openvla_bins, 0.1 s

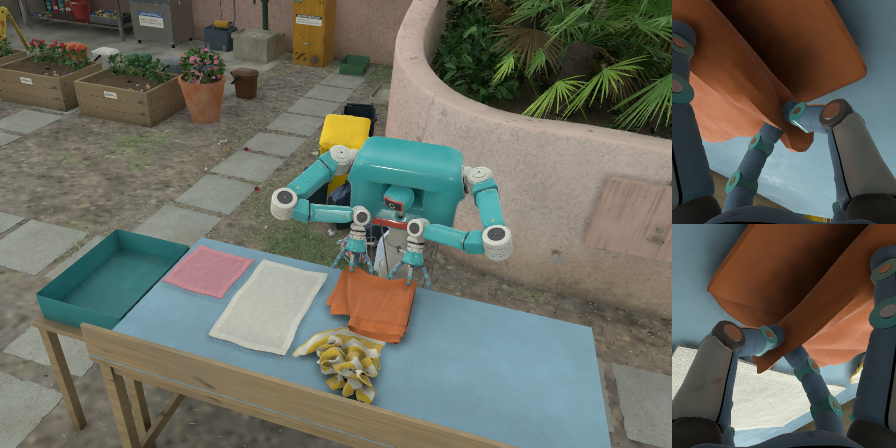R 65 177 1982, -12 98 18, -27 14 -95, 2, tips 0 -8 120, 76 0 122, 0 8 120, -75 0 122. L 273 221 1931, -15 97 18, 21 -15 97, 1, tips 0 7 121, 77 0 121, 0 -8 120, -75 0 122. Base. Camera 2095, 5 -84 -54

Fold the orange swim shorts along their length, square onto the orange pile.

129 130 133 122 128 129 0 128 128 128 128 128 128 128 128 128 128 128 128 129 129 133 122 127 128 0 128 128 128 128 128 128 128 128 128 128 128 128 128 128 128
